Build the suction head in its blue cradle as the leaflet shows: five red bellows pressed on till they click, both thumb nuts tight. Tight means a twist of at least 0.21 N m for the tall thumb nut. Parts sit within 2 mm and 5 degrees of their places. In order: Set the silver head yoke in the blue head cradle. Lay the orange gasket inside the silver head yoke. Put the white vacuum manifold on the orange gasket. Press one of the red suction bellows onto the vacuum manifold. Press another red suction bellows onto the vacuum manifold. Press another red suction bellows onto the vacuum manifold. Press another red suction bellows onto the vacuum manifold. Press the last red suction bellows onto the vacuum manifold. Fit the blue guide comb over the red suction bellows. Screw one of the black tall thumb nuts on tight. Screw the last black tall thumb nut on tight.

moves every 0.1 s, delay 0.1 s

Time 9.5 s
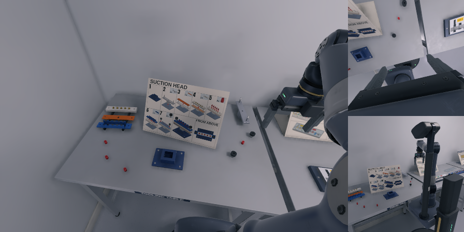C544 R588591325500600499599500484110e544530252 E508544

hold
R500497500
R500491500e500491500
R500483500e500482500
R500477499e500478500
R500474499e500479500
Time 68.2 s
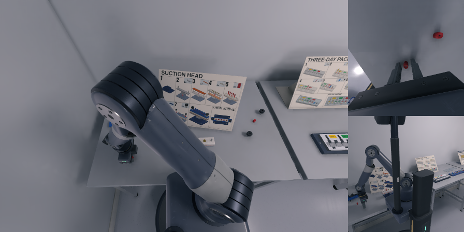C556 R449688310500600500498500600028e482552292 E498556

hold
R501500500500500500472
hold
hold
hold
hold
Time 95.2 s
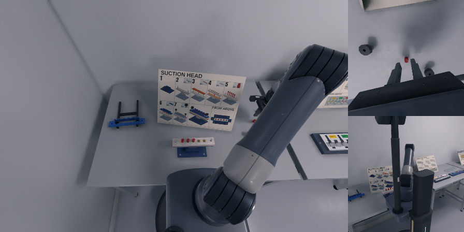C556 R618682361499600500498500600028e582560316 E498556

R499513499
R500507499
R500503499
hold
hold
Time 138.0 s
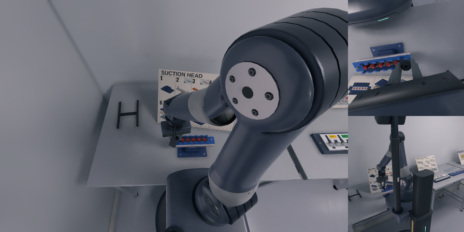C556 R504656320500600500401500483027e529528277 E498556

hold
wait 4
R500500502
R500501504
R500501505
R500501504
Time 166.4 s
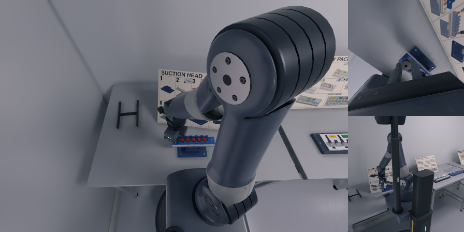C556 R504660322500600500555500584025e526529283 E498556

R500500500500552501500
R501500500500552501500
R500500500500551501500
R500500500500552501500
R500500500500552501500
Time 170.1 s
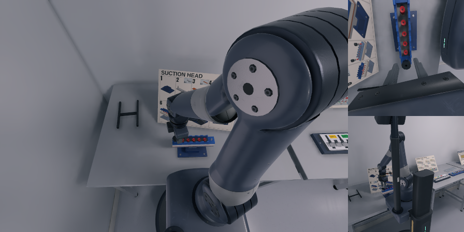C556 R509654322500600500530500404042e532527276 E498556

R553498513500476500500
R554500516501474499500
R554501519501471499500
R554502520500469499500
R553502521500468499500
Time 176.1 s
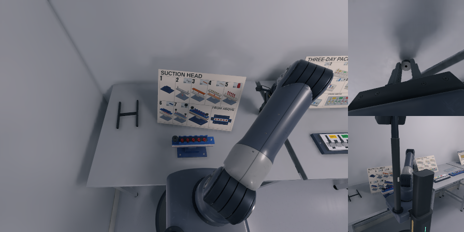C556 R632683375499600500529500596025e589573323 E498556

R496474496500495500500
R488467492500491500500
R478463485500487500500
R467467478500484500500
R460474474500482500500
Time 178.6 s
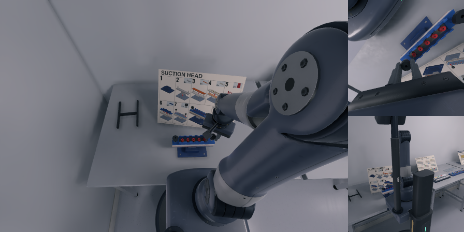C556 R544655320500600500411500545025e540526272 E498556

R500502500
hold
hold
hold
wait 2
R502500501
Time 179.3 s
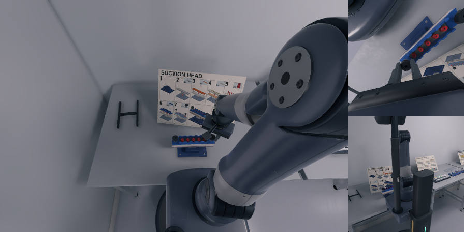C556 R544656320500600500411500545025e540526273 E498556

hold
hold
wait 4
R501500501
R502501503
R503501504
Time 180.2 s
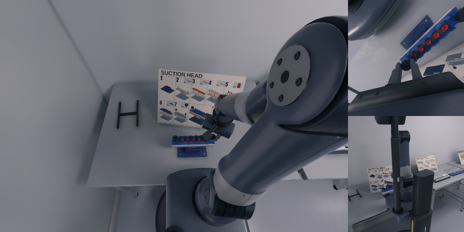C556 R545656321500600500411500545025e540527274 E498556

R503501504
R502501503
R501501501
R501502500
R501504500
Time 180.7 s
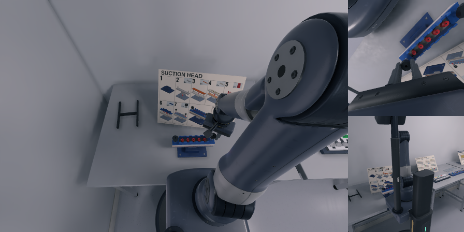C556 R546657322500600500411500545025e540527276 E498556

R500505500
R500504500
R500504500
R501505500
hold
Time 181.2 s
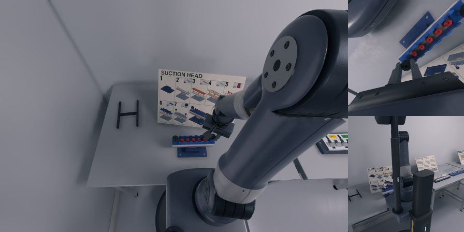C556 R546659323500600500411500545025e541528280 E498556

hold
R500501499
hold
R500501499500502500500
R500501500500511500500
R500501500500523500500
R500501500500538500500
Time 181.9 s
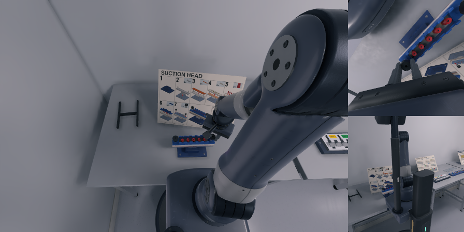C556 R546659323500600500416500555025e541528280 E498556

R500501500500549500500
R500501500500553500500
R500501499500554500500
R500501499500555501500
R500501499500555501500
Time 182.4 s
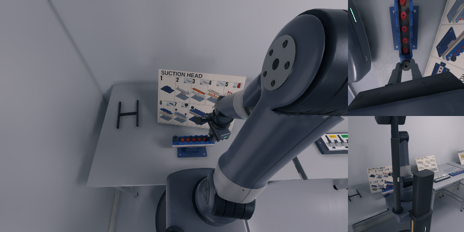C556 R546659323500600500482500598025e540528280 E498556

R500501500500554501500
R500501500500555500500
R500501500500554500500
R500502500500555501500
R500502500500554501500
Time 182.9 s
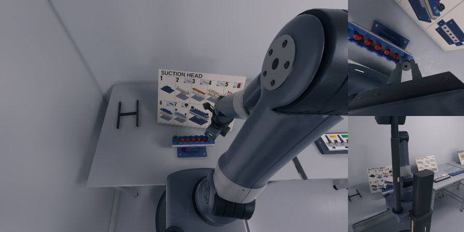C556 R546659323500600500574500567025e540528280 E498556

R500501499500554500500
R500501499500555500500
R500502499501555500500
R500502499500555500500
R500502499500554501500
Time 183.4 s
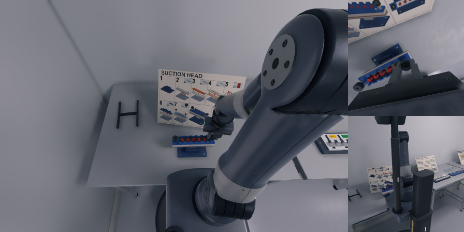C556 R546660323500600500593500463025e541528280 E498556

R499502499500555501500
R499502499500555500500
R499502499500554500500
R499502499500555501500
R499502500501554501500
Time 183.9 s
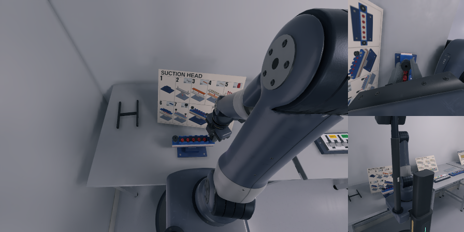C556 R546660323500600500528499404025e540528280 E498556

R499502500501554501500
R499502500500554501500
R499502500500555501500
R499502500501554500500
R499502500501552500500
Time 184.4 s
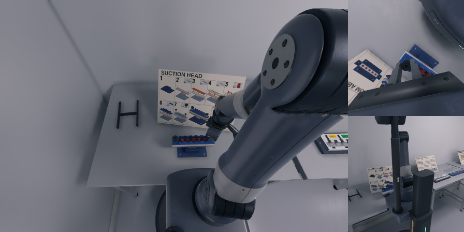C556 R546660323500600500426500433025e540528280 E498556

R499502500501543501500
R500502500500532501500
R500502500500517500500
hold
hold
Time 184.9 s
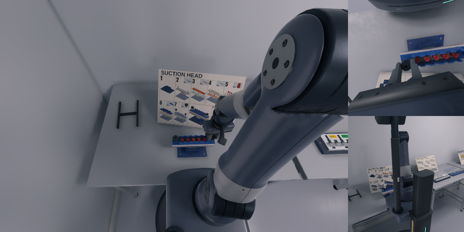C556 R546660323500600500401500484025e541528280 E498556

hold
R500502500500490500510
R500502500500477500500
R499501500500463500500
R499501500500453500500
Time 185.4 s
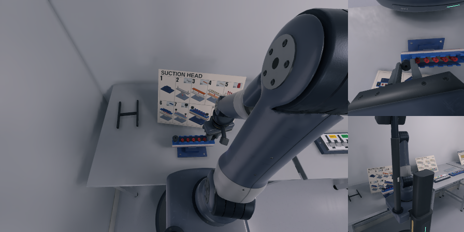C556 R546660323500600500407500462025e541528280 E498556

R500501500500449500500
R501500500501448500500
R500500500501447500500
R500500499500447500500
R500499499500448500500
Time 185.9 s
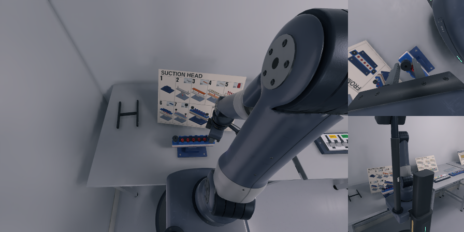C556 R546660323500600500469500405035e541528280 E498556

R501499500500448500500
R501500500500448500500
R500500500500447499500
R500499500500448499500
R500499500500448500500
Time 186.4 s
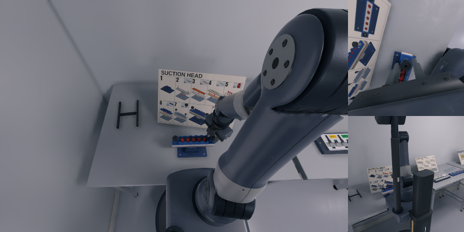C556 R546660322500600500562500421035e541528280 E498556

R501500500500448500500
R501500500500447500500
R500499499500448500500
R500499499500448500500
R500500500500448500500
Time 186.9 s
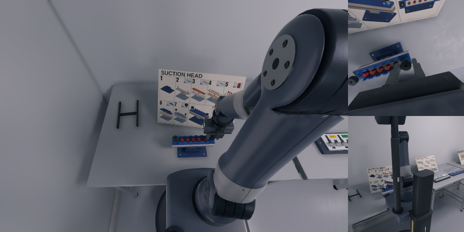C556 R546660322500600500600500508035e541528280 E498556

R501500500500448500500
R501499500500449499500
R500499500500448499500
R500499500500447500500
R501500499500447500500
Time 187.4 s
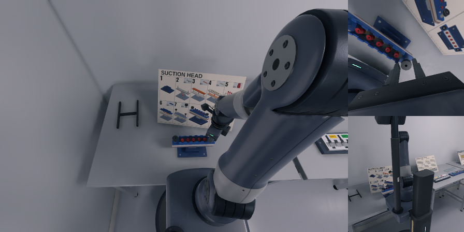C556 R546659323500600500541500591035e541528280 E498556

R501500499500448500500
R500499500500448500500
R500499500500448500500
R500500500501449500500
R500500500501459500500
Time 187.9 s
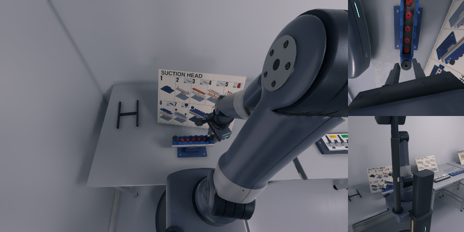C556 R546659322500600500446500584035e541528279 E498556

R501499500500473500482
R501499500500495500500
R500500500500517500500
R500500499500536500500
R500500499500547500500
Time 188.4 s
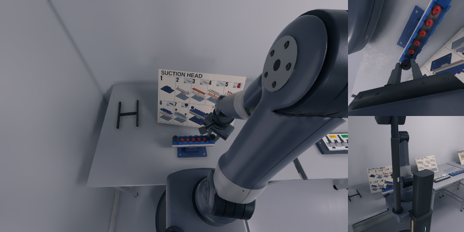C556 R546659323500600500435500576027e540527279 E498556

R500500500500552500500
R500500500500552501500
R500500500500552501500
R500500500500553500500
R500500500500553500500
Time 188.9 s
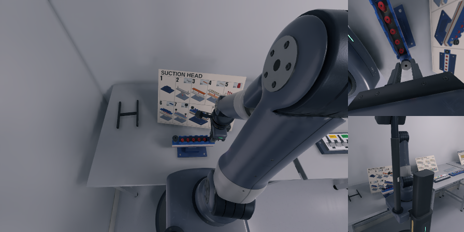C556 R546659322500600500526500597027e540527279 E498556

R500500500500553501500
R500501500500552501500
R500500500500553501500
R500500500500552501500
R500501500500552501500
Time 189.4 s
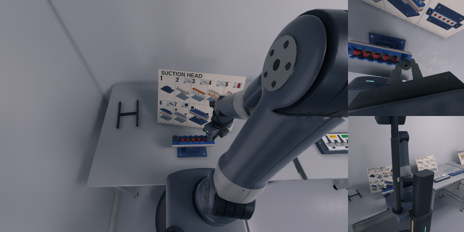C556 R546659323500600500591500541027e540527279 E498556

R500500500500552501500
R500500500500553501500
R500500500500552500500
R500500500500552501500
R500501500501552501500
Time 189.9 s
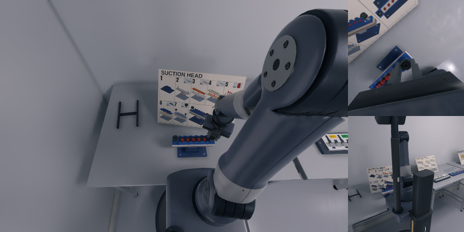C556 R546659323501600500579499439027e541528279 E498556

R500501500501552501500
R499500500500552500500
R499500500500552500500
R500501500501552501500
R500501499501552501500
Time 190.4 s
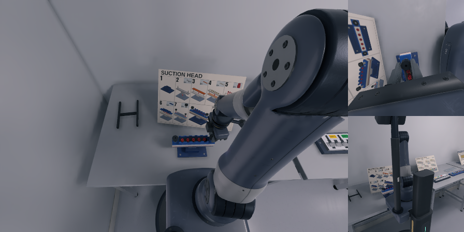C556 R546659323501600499503499400027e540528279 E498556

R500501500500552500500
R500501500500552500500
R500501500501552500500
R500501500501550500500
R500501500500541500500
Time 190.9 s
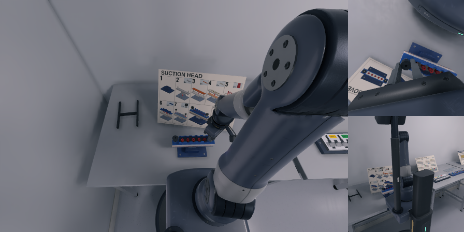C556 R546659323500600500413500450027e541528280 E498556

R500501500500530500500
R500501500500516500500
hold
hold
R500501500500489500510
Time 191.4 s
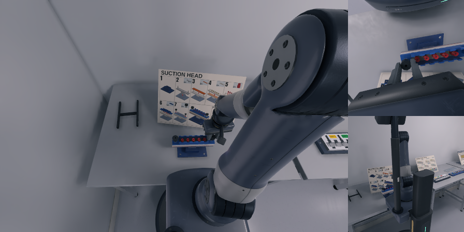C556 R546659323500600500401500485027e540528280 E498556

R500501500500476500508
R500501500500462500500
R500500499500453500500
R500499499500448500500
R501499500501448500500
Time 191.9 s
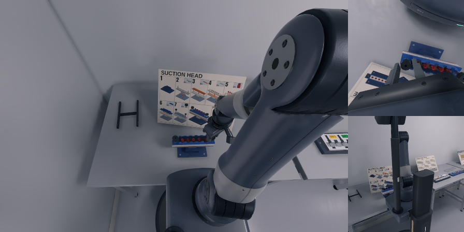C556 R546659322500600500428500431035e540528280 E498556

R501500500500448500500
R500500499500449500500
R500500500500449500500
R501500500500447500500
R501500500500447500500
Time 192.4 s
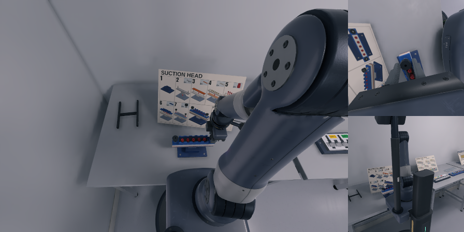C556 R546659322500600500507500400035e541528280 E498556

R500500500500447500500
R500500500500448500500
R500500500500448500500
R501499499500448500500
R501499499500448500500
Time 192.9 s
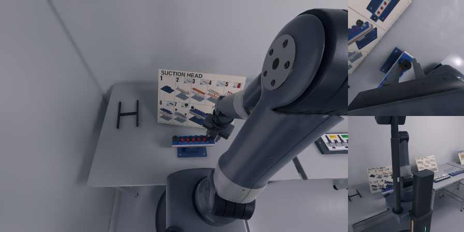C556 R546659323500600500592500460035e541528280 E498556

R500500500500449499500
R500500500500448499500
R500500500500448500500
R501500500500448500500
R501500500500447500500
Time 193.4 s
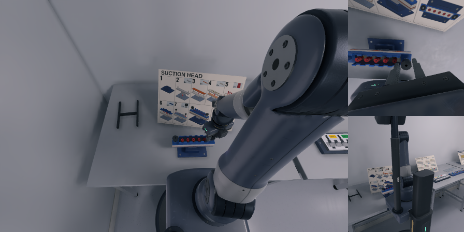C556 R546659322500600500589500545035e541528280 E498556

R500500500500448500500
R500500500500449500500
R500500500500449500500
R501499499500448500500
R501499499501448500500
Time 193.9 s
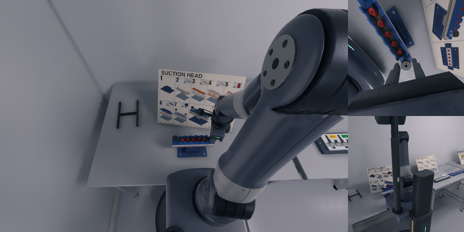C556 R546660323500600500502500600035e541528280 E498556

R500500500501448500500
R500500500500450500500
R500500500500459499500
R501500500500472500482
R501500499500495500500
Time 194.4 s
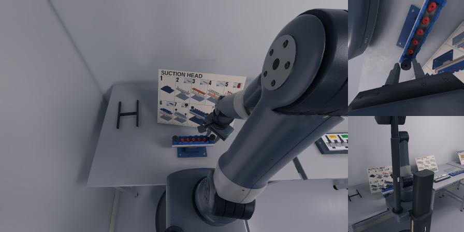C556 R546659323500600500429500570035e540528280 E498556

R501500500500517500500
R500500500500535500500
R500500500500547500500
R500500500500552500500
R500500500500553500500
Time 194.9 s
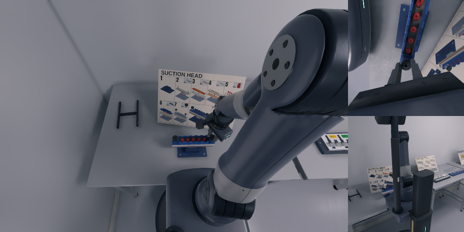C556 R546659323500600500459500591027e541528280 E498556

R500500500500552500500
R500500500500552501500
R500500500500553501500
R500500500500552500500
R500500499500552500500
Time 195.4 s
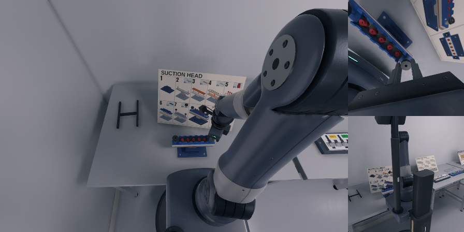C556 R546660323500600500553500585027e541528280 E498556

R500500499500552501500
R500500500500552501500
R500500500500552501500
R500500500500552501500
R500500500500553501500
